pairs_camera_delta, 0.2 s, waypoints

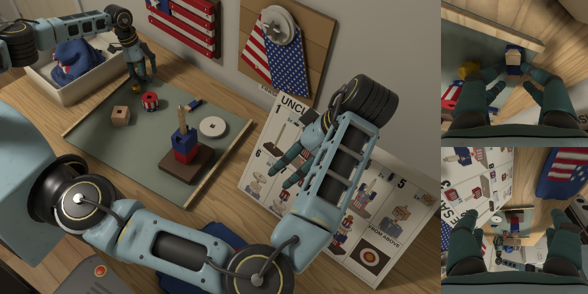R 156 17 787, -30 38 88, -60 64 -48, 112, tips 19 -66 131, 19 66 131, -19 66 131, -19 -66 131. L -248 -244 1324, 25 63 74, 22 -78 59, 17, tips 19 15 131, 19 -18 133, -19 -24 131, -19 23 131. Base. Camera 935, -1 -61 -80

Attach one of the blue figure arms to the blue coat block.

R: position x=+0 y=+0 z=+0 | L: position x=+0 y=-2 z=-11 rotation rx=-0.4 ry=+0.5 rz=-0.5 grip=-14 thumb thumb_x=+0 thumb_y=-8 thumb_z=-3 index index_x=+0 index_y=+13 index_z=-4 middle middle_x=+0 middle_y=+0 middle_z=+0 ring ring_x=+0 ring_y=+0 ring_z=+0 | base forward=+0 left=+0 turn_left=+0.0
